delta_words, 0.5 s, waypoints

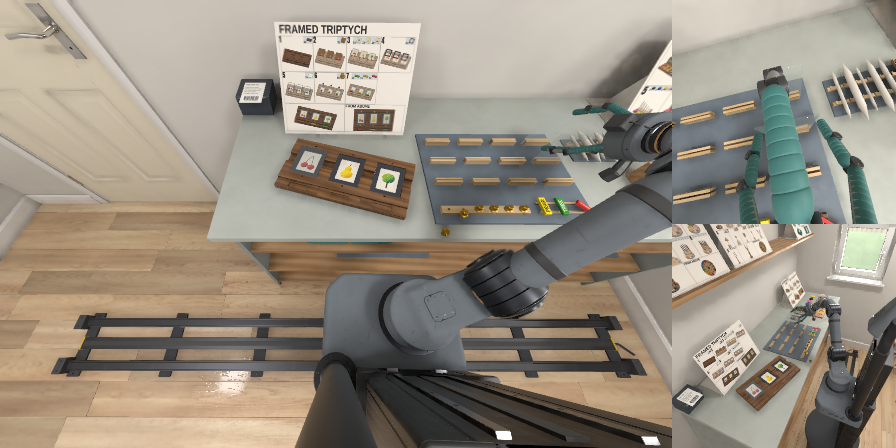R 680 463 533, 0 65 76, 87 -38 32, 113. Base. Camera 564, 0 89 47, 100 0 0

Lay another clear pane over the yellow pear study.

R down 4 away 4 tipaway 0 close 11 B500500500
